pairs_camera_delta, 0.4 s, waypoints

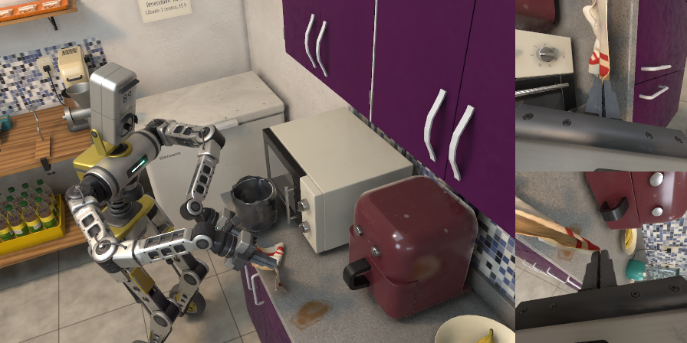R 38 258 1282, 89 40 24, 46 -70 -54, 2. L -45 223 1544, 82 48 32, -57 65 49, 2. Camera 1163, -10 -80 -59

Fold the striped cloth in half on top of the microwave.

R: position x=-13 y=-23 z=-44 rotation rx=+0.1 ry=+3.3 rz=+0.2 grip=+2 | L: position x=-1 y=-82 z=-50 rotation rx=+0.2 ry=+6.0 rz=+1.2 grip=-2
